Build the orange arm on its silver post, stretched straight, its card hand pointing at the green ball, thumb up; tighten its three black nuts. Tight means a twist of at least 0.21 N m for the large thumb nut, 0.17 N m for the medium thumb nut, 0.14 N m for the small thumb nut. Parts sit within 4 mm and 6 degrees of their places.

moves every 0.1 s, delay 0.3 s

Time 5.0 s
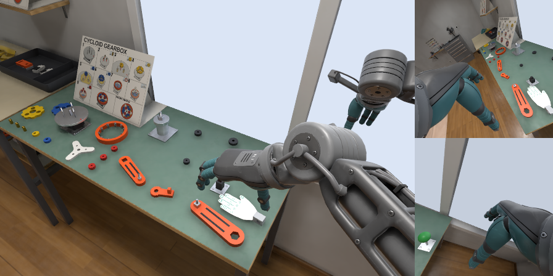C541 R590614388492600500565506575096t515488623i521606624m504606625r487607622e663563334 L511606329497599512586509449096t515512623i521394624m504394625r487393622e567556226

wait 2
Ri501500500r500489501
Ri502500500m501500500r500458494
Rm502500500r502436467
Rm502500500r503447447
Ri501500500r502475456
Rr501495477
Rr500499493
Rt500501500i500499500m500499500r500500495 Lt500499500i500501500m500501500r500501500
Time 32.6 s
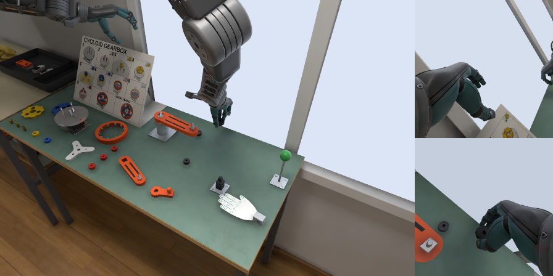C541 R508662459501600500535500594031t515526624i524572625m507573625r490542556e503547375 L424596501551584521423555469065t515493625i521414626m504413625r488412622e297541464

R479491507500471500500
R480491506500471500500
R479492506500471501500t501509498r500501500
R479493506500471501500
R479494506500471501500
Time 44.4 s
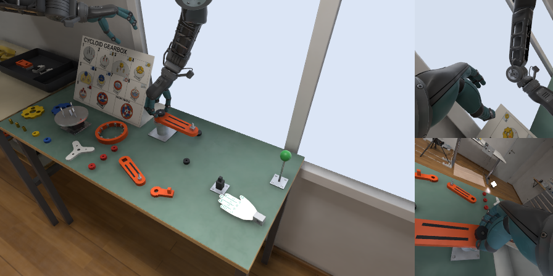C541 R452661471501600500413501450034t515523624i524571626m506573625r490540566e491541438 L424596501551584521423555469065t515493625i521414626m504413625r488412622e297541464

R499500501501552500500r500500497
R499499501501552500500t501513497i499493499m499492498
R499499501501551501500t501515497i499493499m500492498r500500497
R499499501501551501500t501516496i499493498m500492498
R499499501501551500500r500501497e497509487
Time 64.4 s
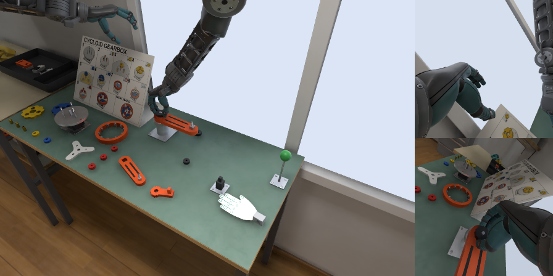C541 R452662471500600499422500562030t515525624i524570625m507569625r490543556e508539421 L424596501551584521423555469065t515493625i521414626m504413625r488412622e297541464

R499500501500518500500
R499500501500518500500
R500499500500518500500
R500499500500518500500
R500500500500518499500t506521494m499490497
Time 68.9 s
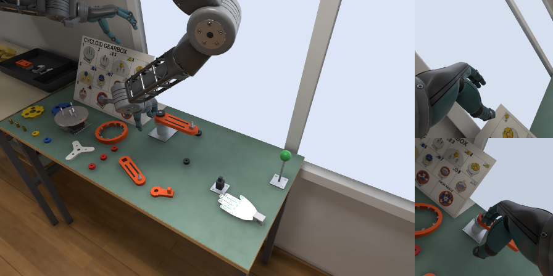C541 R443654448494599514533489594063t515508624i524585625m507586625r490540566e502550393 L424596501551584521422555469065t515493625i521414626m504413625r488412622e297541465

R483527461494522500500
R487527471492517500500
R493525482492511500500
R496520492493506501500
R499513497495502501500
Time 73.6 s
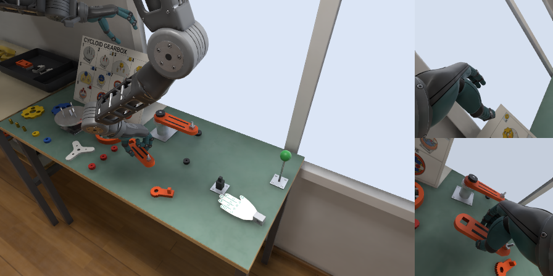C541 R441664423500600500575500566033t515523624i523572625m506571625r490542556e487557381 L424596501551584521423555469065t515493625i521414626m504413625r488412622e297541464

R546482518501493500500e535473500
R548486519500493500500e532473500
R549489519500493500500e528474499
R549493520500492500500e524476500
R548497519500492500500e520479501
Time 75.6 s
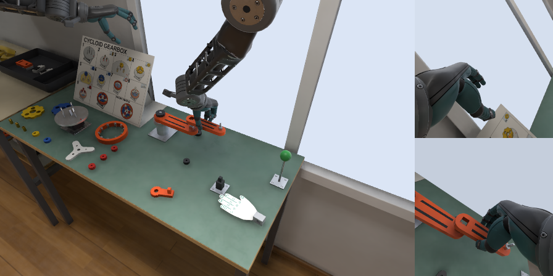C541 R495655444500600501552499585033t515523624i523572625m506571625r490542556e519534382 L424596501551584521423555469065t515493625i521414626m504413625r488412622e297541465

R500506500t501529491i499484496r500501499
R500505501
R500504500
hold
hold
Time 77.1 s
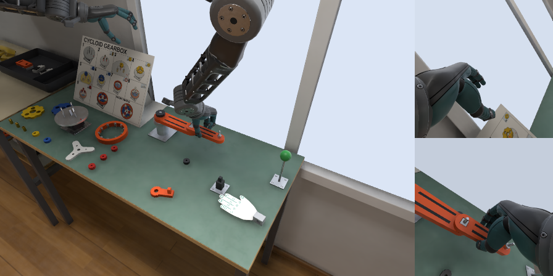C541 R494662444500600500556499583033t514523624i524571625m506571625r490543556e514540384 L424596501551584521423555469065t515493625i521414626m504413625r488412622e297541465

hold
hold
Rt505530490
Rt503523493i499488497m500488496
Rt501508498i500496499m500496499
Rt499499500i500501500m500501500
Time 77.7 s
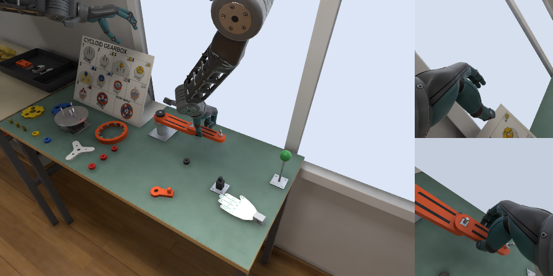C541 R495662445500600500554500584033t514523624i524571625m506571625r490543556e515539385 L424596501551584521423555469065t515493625i521414626m504413625r488412622e297541464

Rt500497500i500503500m500503500
Rt500496500i500505500m500505500
Rt501489500i500512500m500511500r500498504
Rt501491500i500508500m500508500r500499505
Rt501494500i500504500m500504500r500499505
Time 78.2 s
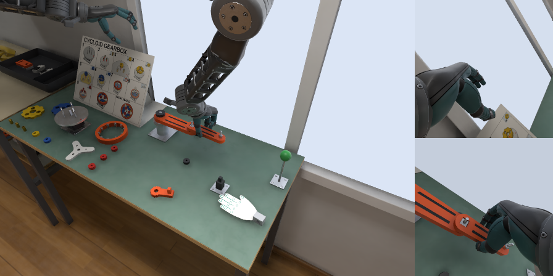C541 R495662445500600500554500584039t514520624i524574625m506574625r490543556e515539385 L424596501551584521423555469065t515493625i521414626m504413625r488412622e297541464

Rt501499500r500499506
Rr500499505
Rt500501500r500499504
hold
Rr500500501
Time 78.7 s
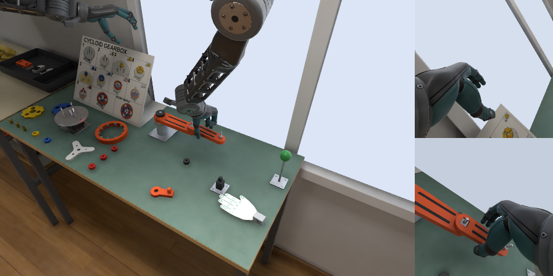C541 R495662445500600500554500584055t515511624i524582625m506582625r490541563e515539385 L424596501551584521423555469065t515493625i521414626m504413625r488412622e297541464

Rr500500501
hold
R500498500
R500488500
R502476499
R508466493502503499500
R515460486505506497500e517473476
R522456477507508495500e516469470
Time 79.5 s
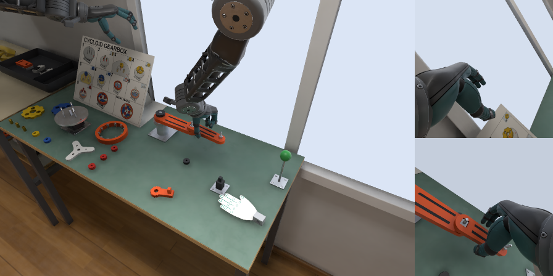C541 R495661445500600500554500584055t515512624i524582625m506581625r490541566e516538385 L424596501551584521423555469065t515493625i521414626m504413625r488412622e297541464

R528454472508510493500e513467467
R531455468509512493500e509466466
R533457468509513492500e506467469
R534459467509513491500e505467473
R534460466509513490500
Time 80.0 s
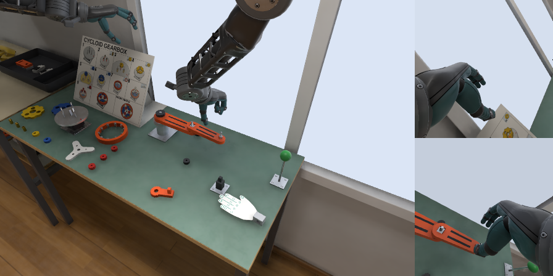C541 R504639436507599509563489577055t515512624i524582625m506581625r490541566e524524371 L424596501551584521423555469065t515493625i521414626m504413625r488412622e297541465

R534460466509513490500
R535461466508513489500
R536462465507514488500
R535464466507514488500
R531468470506512490500
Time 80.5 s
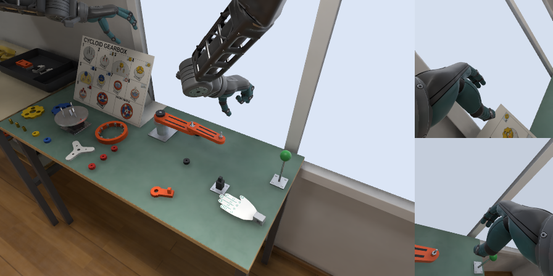C541 R522617420526594520575467557055t515512624i524582625m506581625r490541566e526506357 L424596501551584521423555469065t515493625i521414626m504413625r488412622e297541464

R525474476505509491500
R519481482503507493500
R513487488502505495500
R507494494501503497500
R502498498
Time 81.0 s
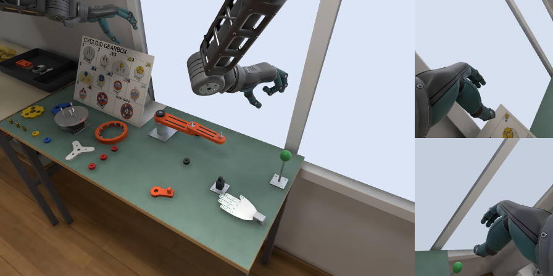C541 R540599404547585522577448536055t515512624i524582625m506581625r490541566e526493350 L424596501551584521423555469065t515493625i521414626m504413625r488412622e297541464

hold
hold
hold
B500494500
B501483500
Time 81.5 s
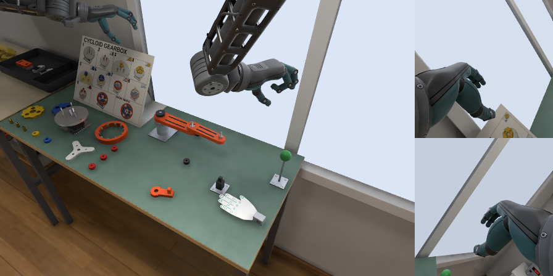C541 R543596401552582522576443531055t515512624i524582625m506581625r490541566e526491350 L424596501551584521423555469065t515493625i521414626m504413625r488412622e297541464

B501470500
B501459500
B502450500
B502442500
B502436500
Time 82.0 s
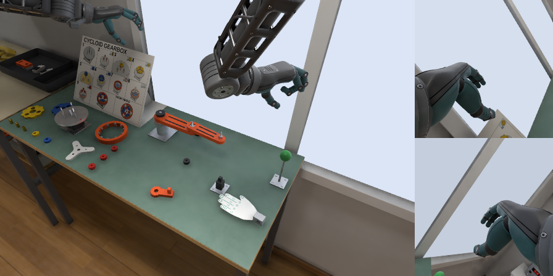C541 R550596396552582522576443531055t515512624i524582625m506581625r490541566e531492346 L431596497551584521423555469065t515493625i521414626m504413625r488412622e302541461

B502433500
B502432500
B502434501
B502438501
B502444500
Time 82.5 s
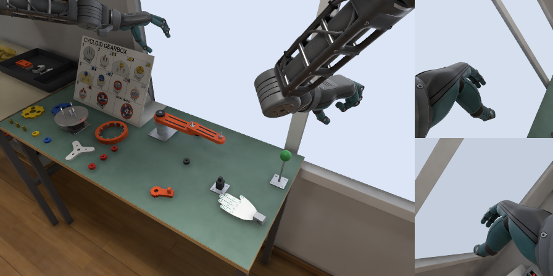C541 R578596380553582522576443531055t515512624i524582625m506581625r490541566e557492331 L458596480551584521423555469065t515493625i521414626m504413625r488412622e329541445

B502452500
B501462500
B501474500
B501486500
hold
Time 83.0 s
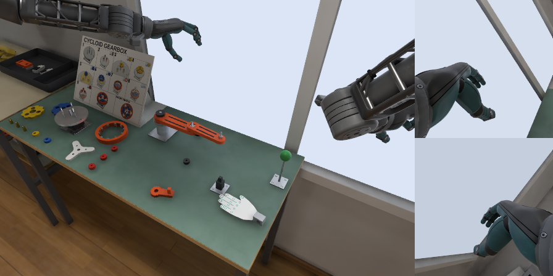C541 R604596364552582522576443531055t515512624i524582625m506581625r490541566e584491314 L484596465551584521423555468065t515493625i521414626m504413625r488412622e355541429

hold
hold
hold
hold
hold
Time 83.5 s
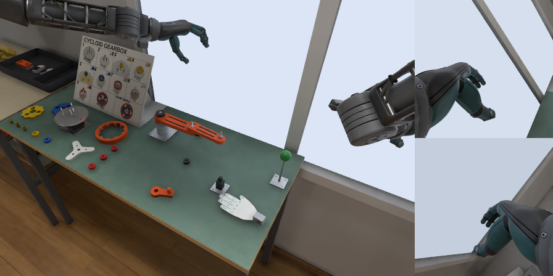C541 R607596362552582522576443531055t515512624i524582625m506581625r490541566e590491311 L488596462551584521423555469065t515493625i521414626m504413625r488412622e361541425

R500502500 L500502500
R500508500e500508500 L500508500e500508500
R500517500e500517500 L500517500e500517500
R500524500e500524501 L500524500e501523499
R500526500e500526501 L500526500e502523497
R500523500e500523501 L500523500e501522498
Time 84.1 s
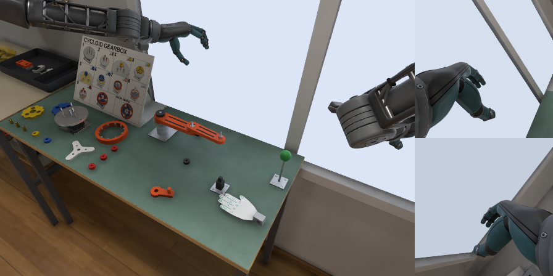C541 R608598362552582522576443531055t515512624i524582625m506581625r490541566e590493311 L488598462551584521423555468065t515493625i521414626m504413625r488412622e362542425

R500522500e500521500 L500521500e500521499
R501518501e500519499 L500519500e499520501
R500514499e500514498 L500514500e497518505
hold
hold
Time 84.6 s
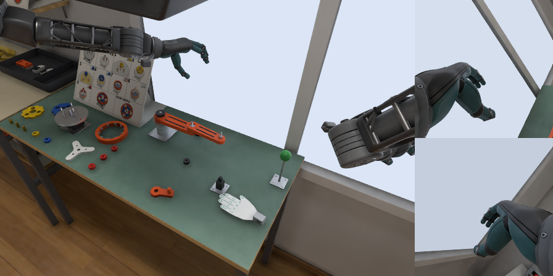C541 R608611362552582522576443531055t515512624i524582625m506581625r490541566e590505311 L488611462551584521423555469065t515493625i521414626m504413625r488412622e362554424

hold
hold
hold
hold
Lt500503500i500496500m500498500r500503500
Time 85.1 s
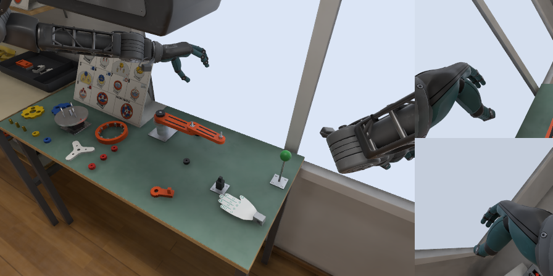C541 R608613362552582522576443531055t515512624i524582625m506581625r490541566e590509311 L488613462551584521423555469065t515493625i521414626m504413625r488412622e361558425

Lt500509501i501489501m501493501r500522494
Lt500515500i502485500m501486501r501539476
Lt500516498i502486498m502483500r502543453
Li502492498r502525454
Li501496499r502509471
Lr501501490
Lr500500495
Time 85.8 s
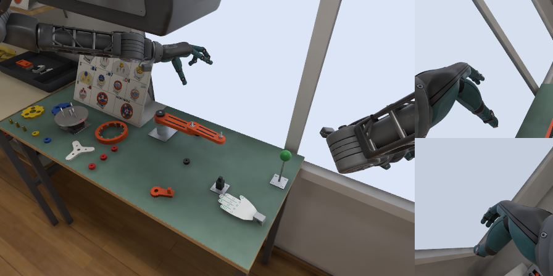C541 R608613362552582522576443531055t515512624i524582625m506581625r490541566e590509311 L488613462551584521423555468096t515509624i523398625m505398626r489457588e361558425

L500503500500502501500t500492501i500510501m500508500
L501510501499506503500t500489501i500514501m500512500
L501518503498511506500t500486501i500514501m500512500r500500499
L500523505497514508500t500487500i500511500m500512500
L499526505497516510500t500487500i500511500m500512500
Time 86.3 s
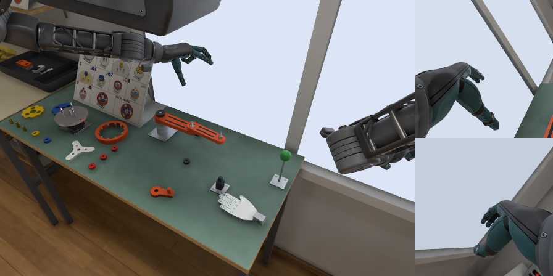C541 R608613361552582522576443531055t515512624i524582625m506581625r490541566e590509311 L488614462550584520421554470094t515508624i524400626m506398625r490460567e361558426

L499527504498516510500t500488500i500510500m500512500
L499527505499515509500t500494500i500504500m500505500
R500500500 L499526503499514509500t500501500
L500525503500514509500t500494499i500503499m500503499r500500499
L500526504500514509500t500499500i500501500m500501500r501500500
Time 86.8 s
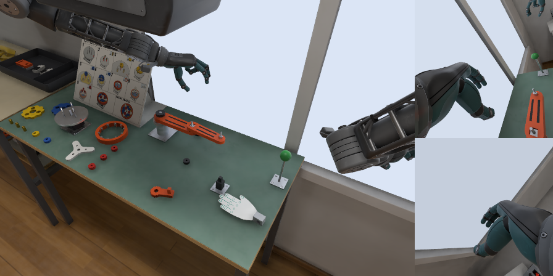C541 R608613362552582522576443531055t515512624i524582625m506581625r490541566e590509311 L488627464540592505409540490056t515489624i524419626m506417626r490460566e366552457

L500530503500515510500t501487499i500506499m500507499r500500499
L500532503501517511500t500501500i500499500m500501500r500500501
R500500500 L500534504502518511500i500499500
L500543505503519512500
L500553504505522513500
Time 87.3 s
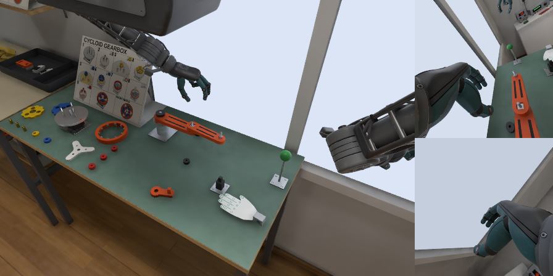C541 R608613362552582522576443531055t515512624i524582625m506581625r490541566e590509311 L488642465525597497404525514045t515482624i524422625m506421625r490460565e382545479

L501552504505520512500
L500544503504514509500
L499533501503508505500
L499524499501504503500
L500513499
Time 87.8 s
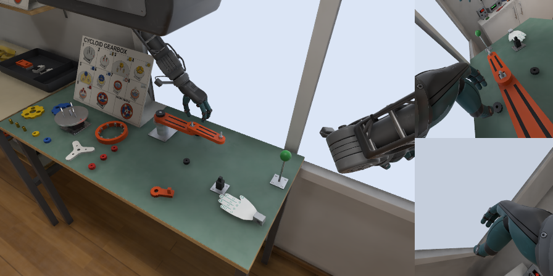C541 R608613362552582522576443531055t515512624i524582625m506581625r490541566e590509311 L487666467504600499412504547051t515486624i524420625m506420625r490460566e415543491

L500505500
hold
hold
L503506501t500497500i500503500m500503500
L506513503501500500500t500496500i500502500m500501500r500500499
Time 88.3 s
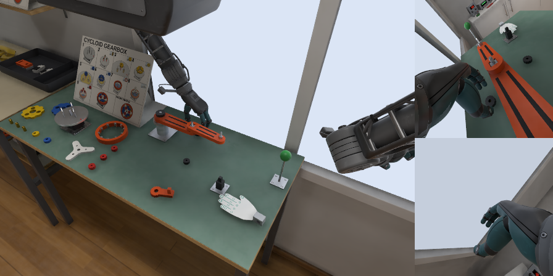C541 R608613362552582522576443531055t515512624i524582625m506581625r490541566e590509311 L487674467500600500414500552051t515486624i524420625m506420625r490460566e425548487

L505517502t500495500i500504500m500504500
L502518501t500498500i500501500m500501500
L500515500t500494500i500503500m500503500r500500499
L500512500t500500501r500500501
L500507500t500497500i500503500r500500499
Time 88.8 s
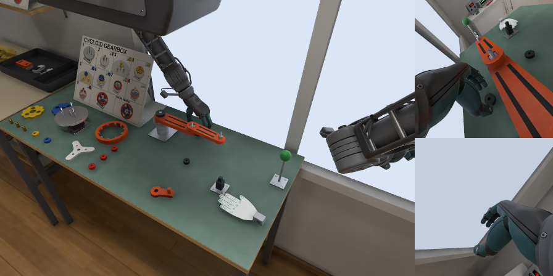C541 R608613362552582522576443531055t515512624i524582625m506581625r490541566e590509311 L489680468500600501414499552044t515482624i524423625m506423625r490460566e427552483

L500504500t500499500i500504500m500503500r500500501
Lt500496499i500502500m500501500
Lt500499500i500502500m500502500
Lt500497500i500502500r500500499
L500500501i500505500m500504500r501500500
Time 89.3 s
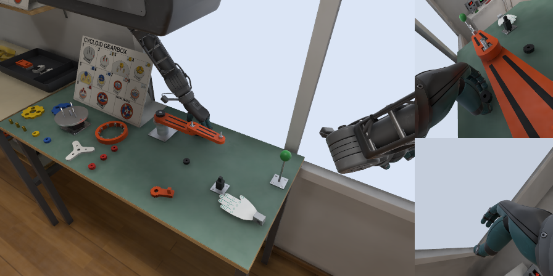C541 R608613362552582522576443531055t515512624i524582625m506581625r490541566e590509311 L488684468500600501414499552037t515479624i524427625m506426625r490460566e429557479

Lt500496500i500505500m500504500r500500501
Li500505500m500504500r500500501
Lt500497500i500505500m500504500
Lt500501500i500501500m500504500
Lm500504500
Lt500501500m500504500
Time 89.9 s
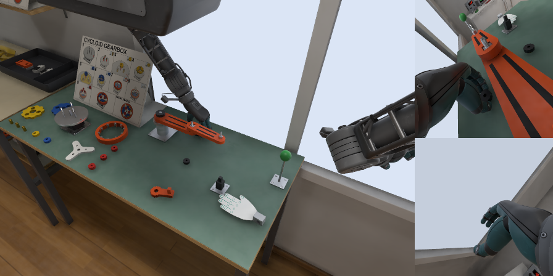C541 R608613362552582522576443531055t515512624i524582625m506581625r490541566e590509311 L488684469500600501414499552028t515475624i524432625m506431625r490460567e429557479

L500501500i500499500m500504500
Lt500495499i500503499m500500499r500500499
Lt500492499i500504499m500500499r500500497
Lt500493499
Lm500502500r500500497
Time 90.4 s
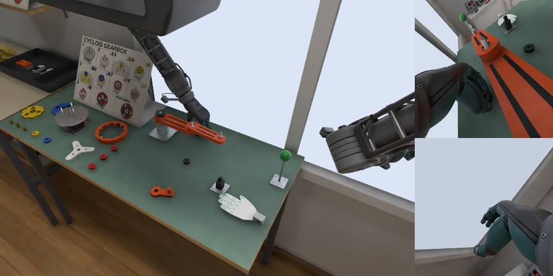C541 R608613362552582522576443531055t515512624i524582625m506581625r490541566e590509311 L488684469500600501414499552027t515477624i524433626m506435625r490460567e429557479

Lt501494499r500500497
Lt501493498i499504499m500504499r500500497
Lm500503499r500500497
Lt501492499i499505499m500504499r500500497
hold
